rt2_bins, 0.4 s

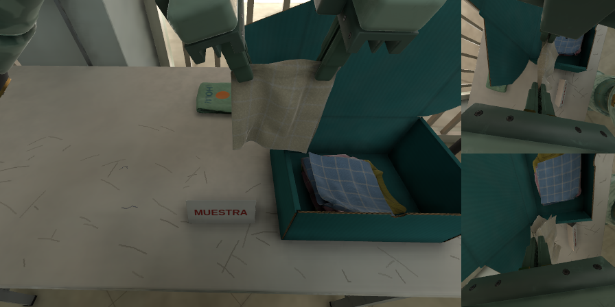R 473 -120 276, 31 3 -95, -95 0 -31, 3. L 471 -16 276, 29 -34 -90, -95 1 -31, 3. Base. Head 0 50. Camera 215 0 414, 64 0 -77, 0 -100 0

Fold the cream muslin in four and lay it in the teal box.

0 128 128 128 128 128 128 243 128 128 128 128 128 128 241 127 53 128 128 128
